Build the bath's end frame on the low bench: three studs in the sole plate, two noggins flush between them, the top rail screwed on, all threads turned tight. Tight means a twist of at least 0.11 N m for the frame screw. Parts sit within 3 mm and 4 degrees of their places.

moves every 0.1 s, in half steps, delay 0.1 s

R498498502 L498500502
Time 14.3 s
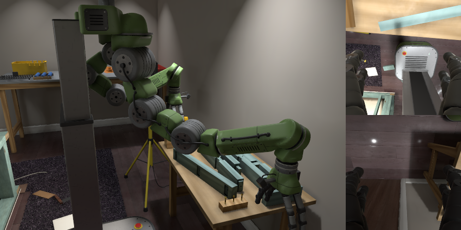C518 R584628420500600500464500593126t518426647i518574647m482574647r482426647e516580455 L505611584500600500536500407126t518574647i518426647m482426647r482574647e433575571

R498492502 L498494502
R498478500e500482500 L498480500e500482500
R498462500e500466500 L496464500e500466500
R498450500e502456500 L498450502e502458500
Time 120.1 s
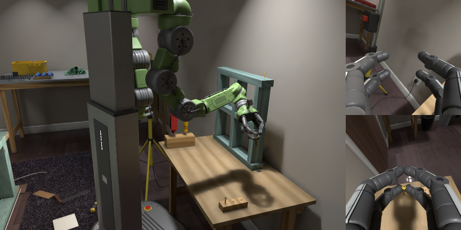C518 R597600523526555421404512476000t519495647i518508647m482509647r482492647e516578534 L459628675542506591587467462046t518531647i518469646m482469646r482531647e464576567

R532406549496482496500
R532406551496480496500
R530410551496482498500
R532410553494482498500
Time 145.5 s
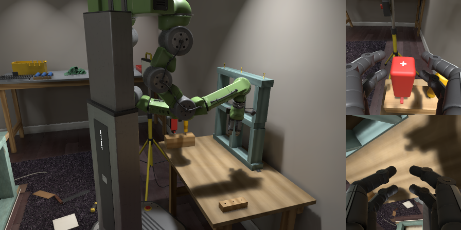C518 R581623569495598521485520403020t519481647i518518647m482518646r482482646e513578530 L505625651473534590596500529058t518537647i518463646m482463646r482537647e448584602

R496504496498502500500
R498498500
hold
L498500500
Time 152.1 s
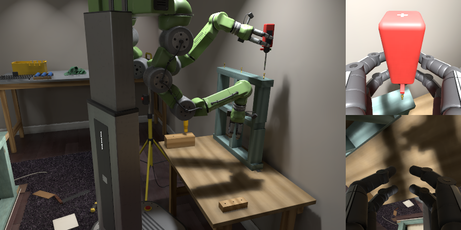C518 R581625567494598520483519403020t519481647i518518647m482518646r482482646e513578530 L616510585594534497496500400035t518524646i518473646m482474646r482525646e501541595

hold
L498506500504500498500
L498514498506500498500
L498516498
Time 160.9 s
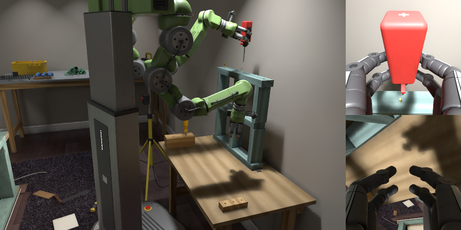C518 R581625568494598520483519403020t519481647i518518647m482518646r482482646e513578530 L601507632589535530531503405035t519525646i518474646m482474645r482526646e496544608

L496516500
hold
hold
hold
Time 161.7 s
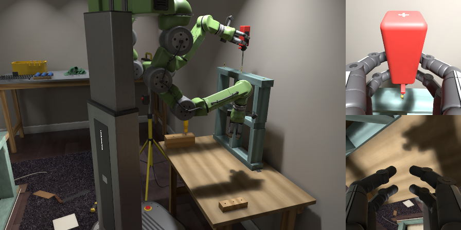C518 R581625567494598520483519403020t519481647i518518647m482518646r482482646e513578530 L600513633589534530532500405035t518525646i518473646m482474646r482525646e493549609

L498508500
L500504498
L500502498
hold
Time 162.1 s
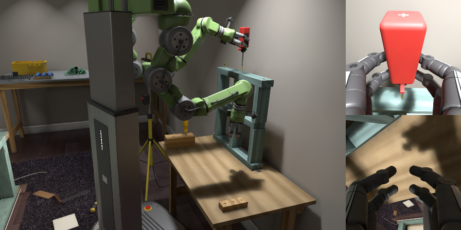C518 R581625567494598520483519403020t519481647i518518647m482518646r482482646e513578530 L600514633589534530532500405035t518524646i518473646m482474646r482525646e492550609

hold
L498500500
L498510500
L496520500
L498528500
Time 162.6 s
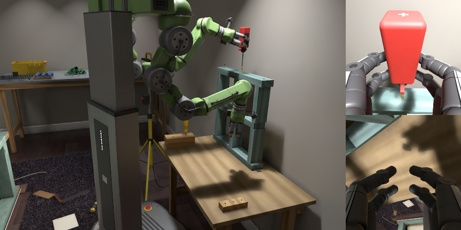C518 R581624567494598520483519403020t519481647i518518647m482518646r482482646e513578530 L600514633590533530532500405035t518524646i518473646m482474646r482525646e492550609

L502532500
L504532500
L506532500t500471487i500540481m500540481r500460480
hold
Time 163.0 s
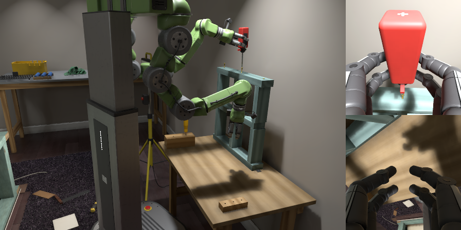C518 R580624567495598520483519403020t519481647i518518647m482518646r482482646e513578530 L599515633590531530532500405035t518524646i518473646m482474646r482525646e491552609

hold
hold
hold
hold
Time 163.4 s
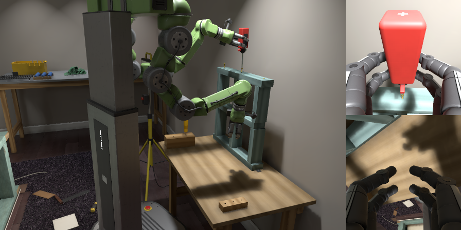C518 R580624567495598520483519403020t519481647i518518647m482518646r482482646e513578530 L599515633590531530532500405035t519524646i518473646m482474646r482525646e491552608

L506528500
hold
L504526500
L504526500
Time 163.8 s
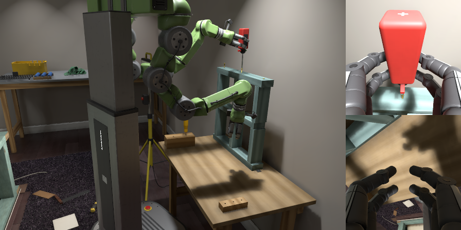C518 R581624567494598520483519403020t519481647i518518647m482518646r482482646e513578530 L599516633590532530532500405035t519524646i518473646m482474646r482525646e491552608

L504526500
L504528500
hold
L504528498
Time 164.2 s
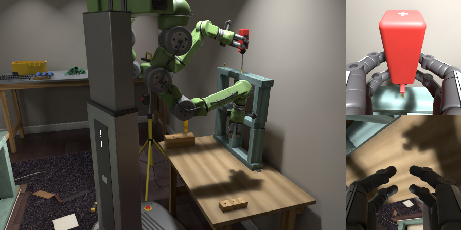C518 R581624567494598520483519403020t519481647i518518647m482518646r482482646e513578530 L599517633590532530532500405035t519524646i518473646m482474646r482525646e491553608

hold
L504526500
L504526500
hold
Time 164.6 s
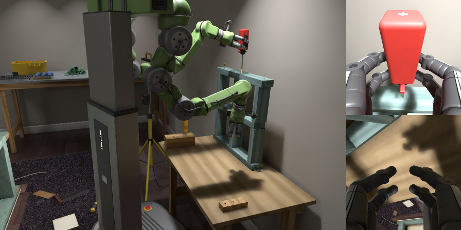C518 R581624567494598520483519403020t519481647i518518647m482518646r482482646e513578530 L599517633590532530532500405035t519524646i518473646m482474646r482525646e490553608

L504526500
hold
L502526500
hold
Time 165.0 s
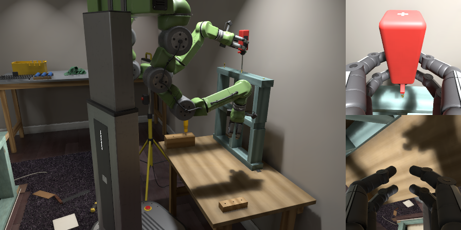C518 R581624567494598520483519403020t519481647i518518647m482518646r482482646e513578530 L599518633590532530532500405035t519524646i518473646m482474646r482525646e490554608

L504524500
L504524500
L504524500
L502526498
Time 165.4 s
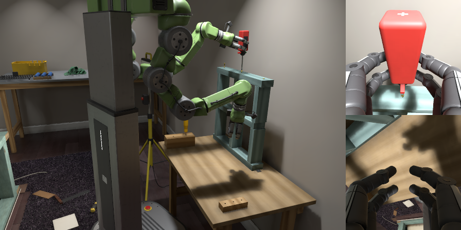C518 R581624567494598520483519403020t519481647i518518647m482518646r482482646e513578530 L599519633590532530532500405035t519524646i518473646m482474646r482525646e490554608

hold
L502524500
L504526500
hold
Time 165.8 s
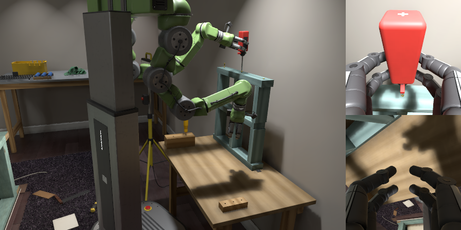C518 R581624567494598520483519403020t519481647i518518647m482518646r482482646e513578530 L599520633590532530532500405035t519524646i518473646m482474646r482525646e489554608

L504526500
L502526500
L502526500
hold
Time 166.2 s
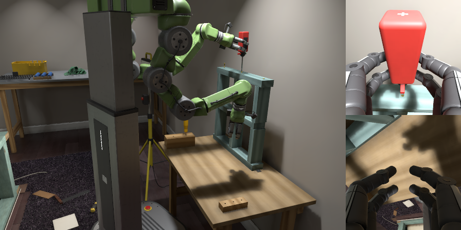C518 R581624567494598520483519403020t519481647i518518647m482518646r482482646e513578530 L599520633590532530532500405035t519524646i518473646m482474646r482525646e489555608

L504526500
L504526500
hold
L502524500
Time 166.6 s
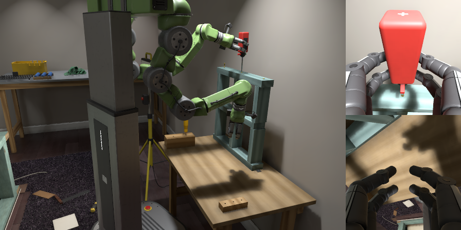C518 R581624567494598520483519403020t519481647i518518647m482518646r482482646e513578530 L599521633590532530532500405035t519524646i518473646m482474646r482525646e489555608

hold
hold
L502524496m500538483
hold
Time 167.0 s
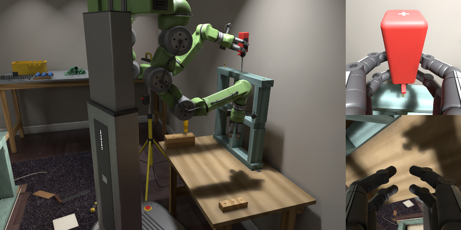C518 R581624567494598520483519403020t519481647i518518647m482518646r482482646e513578530 L599521633589532532533499406035t519525646i518474646m482475645r482526646e489555608

L502520496498496504500
L504514496498490504500
L504508494500490504500m500539481
L504500496500492504500
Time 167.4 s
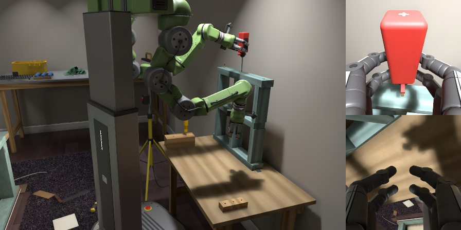C518 R581624567494598520483519403020t519481647i518518647m482518646r482482646e513578530 L600521633587533537539500408035t518525646i518474646m482474646r482525646e490554606

L502492498
L498484500
L496482500
L494488498
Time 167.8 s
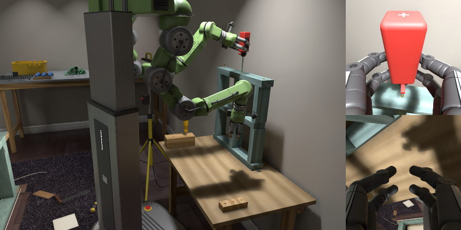C518 R581625568494598520483519403020t519481647i518518647m482518646r482482646e513578530 L601519633586534538541500409035t518525646i518474646m482474646r482525646e492552606

hold
hold
L496478504
L493460513500498498500
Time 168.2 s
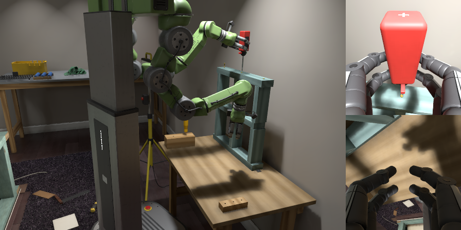C518 R581624567494598520483519403020t519481647i518518647m482518646r482482646e513578530 L600519633586534538541500409035t518525646i518474646m482474646r482525646e492552606

L483458541500490498500
L475468568500484500500
L469472586500480500500
L469476592500478500500
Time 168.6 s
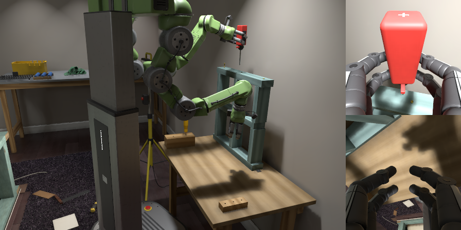C518 R581625567494598520483519403020t519481647i518518647m482518646r482482646e513578530 L597511643583534545548500412035t518525646i518474646m482474646r482525646e494548608

L465478593500476498500
L465480592500476498500
L465482592500478500500
L465484590500478500500
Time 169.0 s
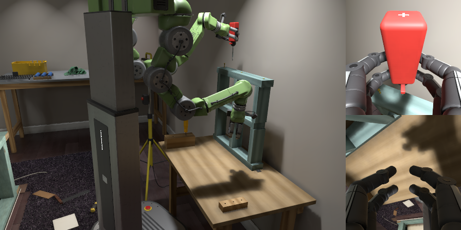C518 R581625567494598520483519403020t519481647i518518647m482518646r482482646e513578530 L590506667573534560564499423035t518525646i518474646m482474646r482525646e495544617

L467494582500480500500
L471504568502482498500
L481518539
L493524513500496500500
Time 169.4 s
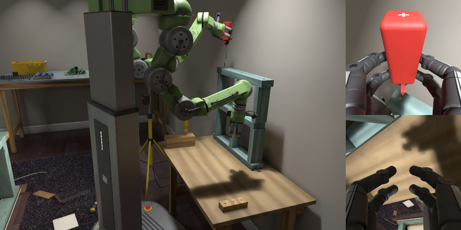C518 R581625568494598520483519403020t519481647i518518647m482518646r482482646e513578530 L585507681565533568572499431035t518525646i518474646m482474646r482525646e495543621

L496516502
L496504498
hold
hold
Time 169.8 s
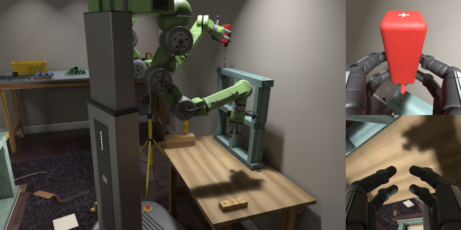C518 R581625567494598520483519403020t519481647i518518647m482518646r482482646e513578530 L584510682565533568573499431035t518525646i518474646m482474646r482525646e494545621

L498506498500500502500
L498514496500500504500
L498514496
L496510498
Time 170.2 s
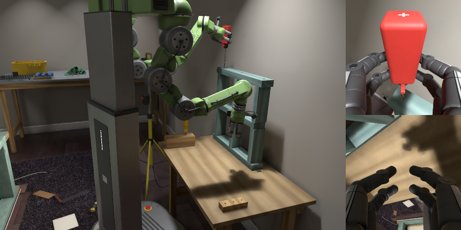C518 R581625568494598520483519403020t519481647i518518647m482518646r482482646e513578530 L585513681564535568573500431035t518525646i518474646m482474646r482525646e493546621

L496506498
L496502500
hold
Li499540481m499540480r499460480
hold
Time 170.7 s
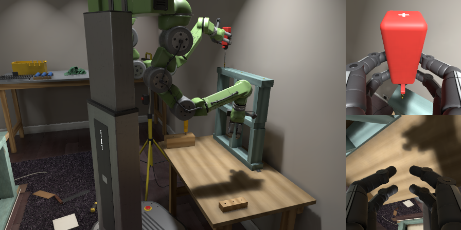C518 R581625567494598520483519403020t519481647i518518647m482518646r482482646e513578530 L584514681564535568573501431035t518525646i518474646m482474646r482525646e493547621

L498498498
L498500498
L498510498
L496520498
L498526500
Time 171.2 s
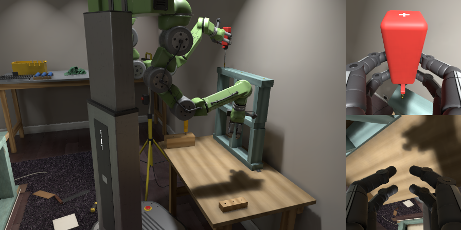C518 R581624567494598520483519403020t519481647i518518647m482518646r482482646e513578530 L584514681564534569573501432035t518525646i518474646m482474646r482525646e492548620

L502528500
L504530502
L506532504
Lm500539481
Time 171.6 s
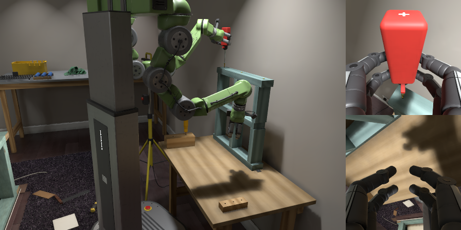C518 R580624567494598520483519403020t519481647i518518647m482518646r482482646e513578530 L584515681565532569573500432035t519525646i518474646m482474646r482525646e492549620

hold
hold
L504528502
hold
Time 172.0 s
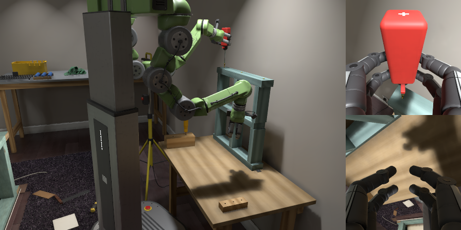C518 R580624567494598520483519403020t519481647i518518647m482518646r482482646e513578530 L584515681565532569573500432035t519525646i518474646m482474646r482525646e492549620

hold
L504526502
L504526502
hold
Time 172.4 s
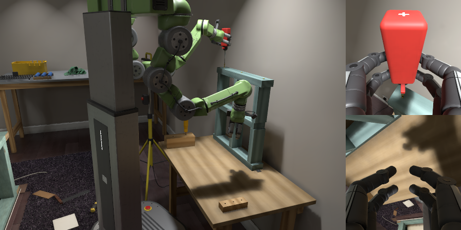C518 R581624567494598520483519403020t519481647i518518647m482518646r482482646e513578530 L584516681565533569573500432035t519525646i518474646m482474646r482525646e492549620

L504524502
L502524502
L502524502
L502524502
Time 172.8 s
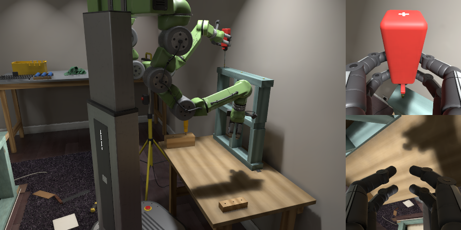C518 R581624567494598520483519403020t519481647i518518647m482518646r482482646e513578530 L584516681564533569573500432035t519525646i518474646m482474646r482525646e492550620

L502524502
L502524502
L502524502
L502524500
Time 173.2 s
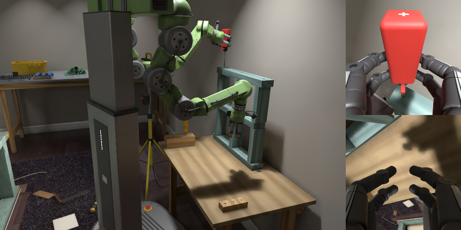C518 R581624567494598520483519403020t519481647i518518647m482518646r482482646e513578530 L584517681565533569573500432035t519525646i518474646m482474646r482525646e491550620

L502524500
L502526502
hold
L502526502
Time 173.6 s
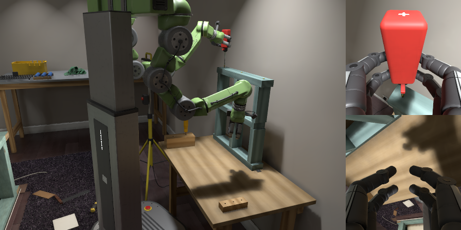C518 R581624567494598520483519403020t519481647i518518647m482518646r482482646e513578530 L584518681565533569573500432035t519525646i518474646m482474646r482525646e491551620

hold
L502526502
L502526502
L502526502
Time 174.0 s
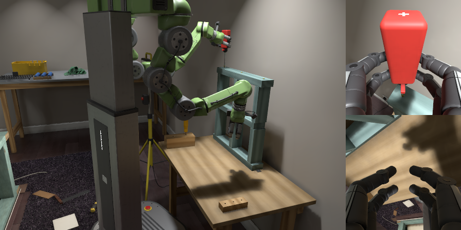C518 R581624567494598520483519403020t519481647i518518647m482518646r482482646e513578530 L584519681565533569573500432035t519525646i518474646m482474646r482525646e491551620

L504526502
L504526502
L502526502
L502526502
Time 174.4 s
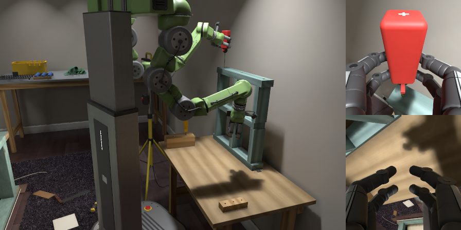C518 R581624567494598520483519403020t519481647i518518647m482518646r482482646e513578530 L584519681565533569573500432035t519525646i518474646m482474646r482525646e490552620

L502526502
L504526502
L504526502
L502526502
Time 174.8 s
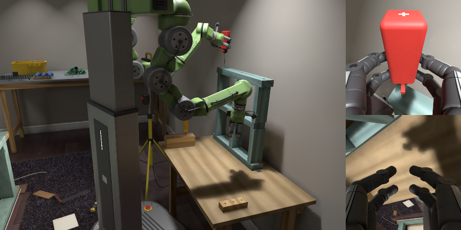C518 R581624567494598520483519403020t519481647i518518647m482518646r482482646e513578530 L584520681565533569573500432035t519525646i518474646m482474646r482525646e490552620

L502526502
hold
L502526502
L502524502
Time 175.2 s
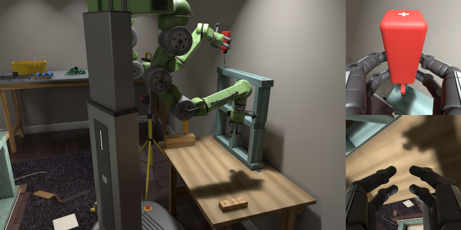C518 R581624567494598520483519403020t519481647i518518647m482518646r482482646e513578530 L584521681565533569573500432035t519525646i518474646m482474646r482525646e490552620

hold
hold
hold
L504518498498496504500i500539482m500537483r500458478
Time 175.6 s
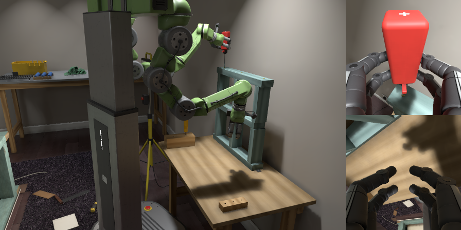C518 R581624567494598520483519403020t519481647i518518647m482518646r482482646e513578530 L584521681564533570574500433035t519525646i518474645m482475645r482526647e490552620

L506512496498490504500
L506506498498490504500
L502498500498494502500
L498490498500496500500
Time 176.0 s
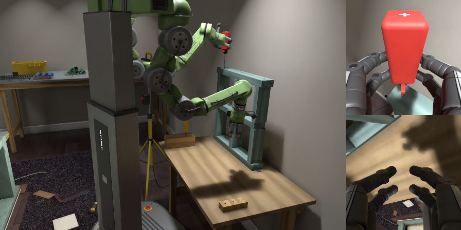C518 R581625567494598520483519403020t519481647i518518647m482518646r482482646e513578530 L585521681558534574579501438035t518525646i518474645m482474645r482525646e493550618

L496482496
L494480496
hold
hold
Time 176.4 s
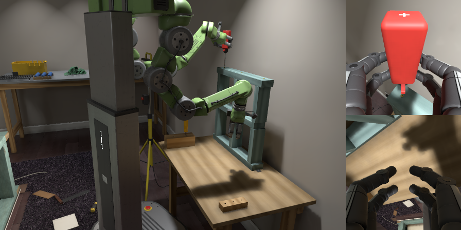C518 R581624568494598520483519403020t519481647i518518647m482518646r482482646e513578530 L585519681557534575579501439035t518525646i518474646m482474645r482525646e494549618

hold
L490478499
L478462494500496500500
L449478482500486502500
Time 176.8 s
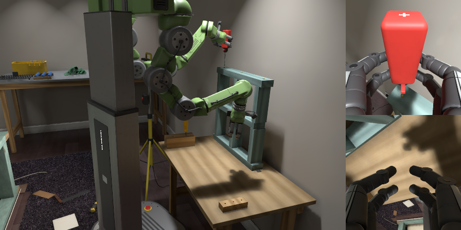C518 R581625568494598520483519403020t519481647i518518647m482518646r482482646e513578530 L584516681557534575580501439035t518525646i518474646m482474645r482525646e494547618

L422514470500476502500
L414546465500474502500
L420566470498474502500
L430582474498474502500
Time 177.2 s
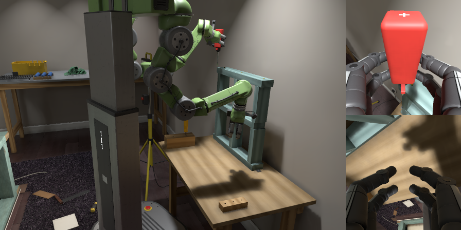C518 R581624567494598520483519403020t519481647i518518647m482518646r482482646e513578530 L568521675544535583588502452035t518525646i518474646m482474645r482525646e486554612

L436590475500474502500
L438592475500476502500
L438590475500478502500
L436590475500476502500
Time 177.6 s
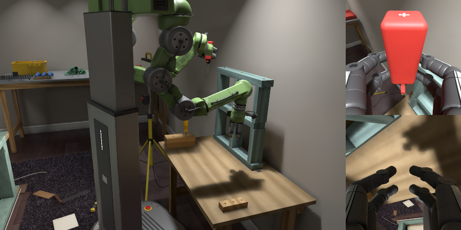C518 R581625568494598520483519403020t519481647i518518647m482518646r482482646e513578530 L556537671531535588594502466035t518525646i518474646m482474645r482525646e477563607

L434588477500476502500
L436590477500478502500
L436590475500478502500
L436590477500478502500
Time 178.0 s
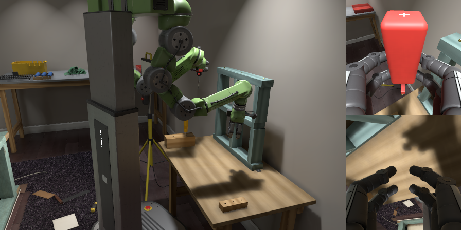C518 R581624567494598520483519403020t519481647i518518647m482518646r482482646e513578530 L542556666516536592598503481035t518525646i518474646m482474645r482525646e464571604

L434588477500478500500
L433588479500480500500
L434590477500480500500
L433592479500480500500
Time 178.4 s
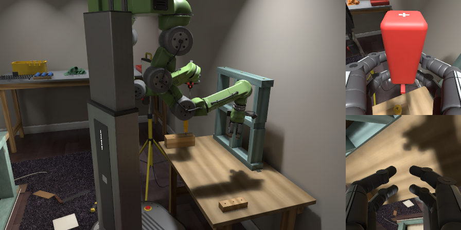C518 R581625567494598520483519403020t519481647i518518647m482518646r482482646e513578530 L527577660501536593600503498035t518525646i518474646m482474646r482525646e451577603

L437592479500480500500
L443594479500480500500
L447594480500482500500
L449596480500482498500
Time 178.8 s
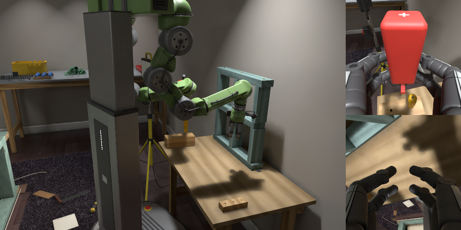C518 R581624568494598520483519403020t519481647i518518647m482518646r482482646e513578530 L515595657489535593599502511035t518525646i518474646m482474646r482525646e445579603

L455596482500482498500
L467588485500488498500
L479578490500492498500
L488558495
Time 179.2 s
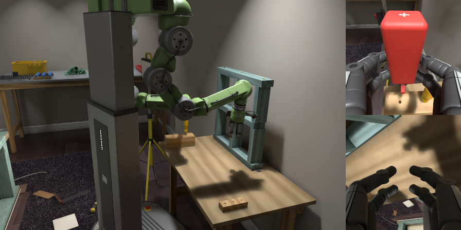C518 R581625568494598520483519403020t519481647i518518647m482518646r482482646e513578530 L505618653479535591597501523035t518525646i518474646m482474646r482525646e443583603

L496540498
L498520498
hold
hold
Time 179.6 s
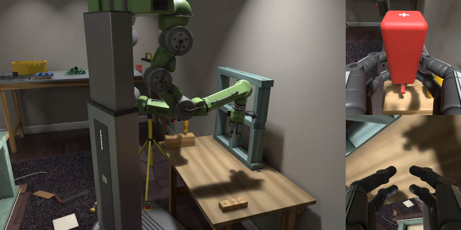C518 R581625568494598520483519403020t519481647i518518647m482518646r482482646e513578530 L504626652477535591597500524035t518525646i518474646m482474646r482525646e444584603

hold
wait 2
Li499539481m499539482r499460479
L500498498
hold
